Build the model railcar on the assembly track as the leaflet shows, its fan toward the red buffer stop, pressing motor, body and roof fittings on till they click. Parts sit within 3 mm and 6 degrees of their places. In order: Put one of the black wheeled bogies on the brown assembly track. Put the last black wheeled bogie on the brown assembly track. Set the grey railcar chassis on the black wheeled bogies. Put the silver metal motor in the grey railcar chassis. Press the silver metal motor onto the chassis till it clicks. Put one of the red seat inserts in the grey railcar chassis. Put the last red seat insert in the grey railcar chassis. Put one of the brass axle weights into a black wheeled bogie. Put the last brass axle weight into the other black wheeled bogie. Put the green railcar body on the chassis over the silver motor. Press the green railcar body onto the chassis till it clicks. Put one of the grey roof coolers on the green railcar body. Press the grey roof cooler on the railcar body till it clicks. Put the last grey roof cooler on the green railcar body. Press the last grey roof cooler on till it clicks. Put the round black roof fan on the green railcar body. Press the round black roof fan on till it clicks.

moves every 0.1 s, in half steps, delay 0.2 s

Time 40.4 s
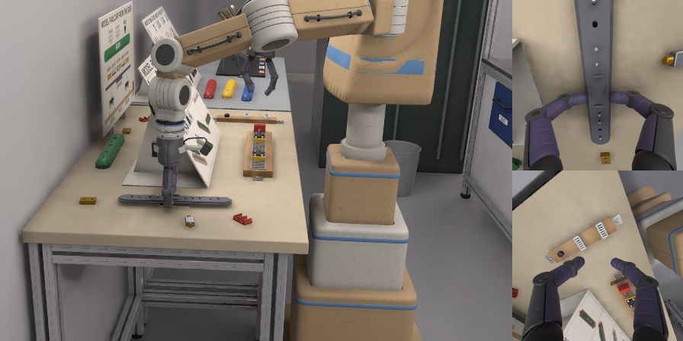C520 R503606731501600500584500446040t500472646i500528647e507514779 L457633575500600500502500400030t500525629i500478629e506537574

Lt500498500
hold
L504494502
L504484502
L505474496t500496499i500504499
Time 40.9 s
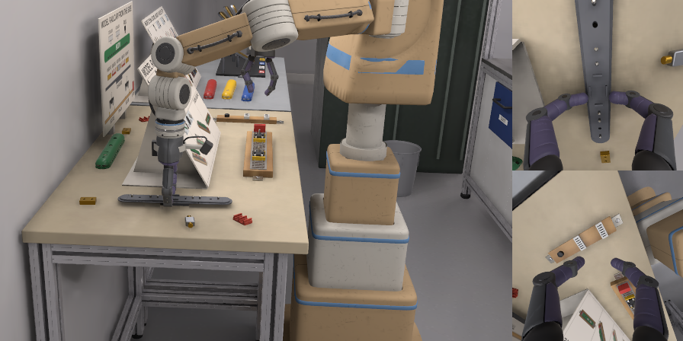C520 R503606731501600500584499446040t500472646i500528647e507514779 L457632575500600500502500400028t500524629i500479629e506537574

L507466489
L525462480501502502500
L550462476500506503500i500506498
L575460482499512506500
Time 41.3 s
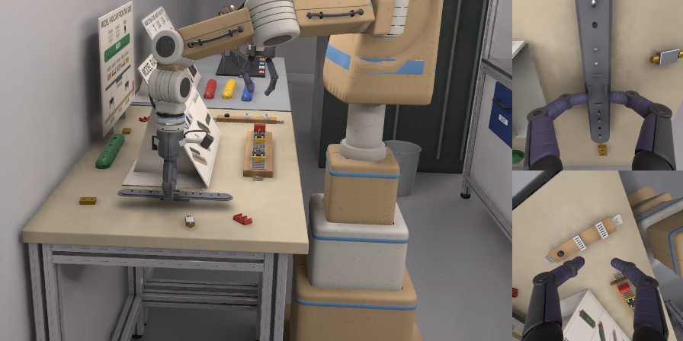C520 R503606730501600500584499446040t500472646i500528647e507514779 L458628573500600500502500400027t500523630i500479631e507535572

L597454494501518507500e591470418
L606450515502526509500e593476431
L609448534502532506500
L597452551501538502500
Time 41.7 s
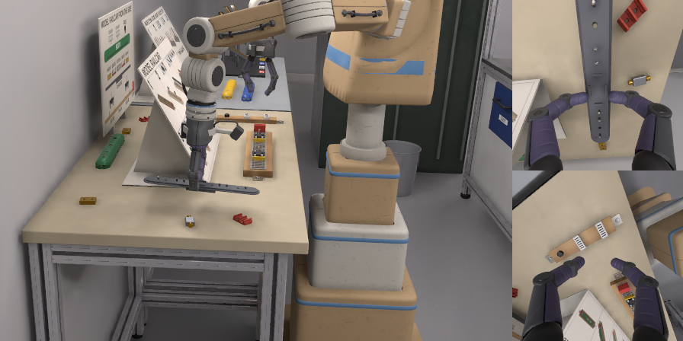C520 R503606730501600500584499446040t500472646i500528647e507514779 L474620569494600500491499400027t500523630i500479631e522529556

L582458568500544500500
L561470584500550497500
L541482600501554494500
L524492614499556493500
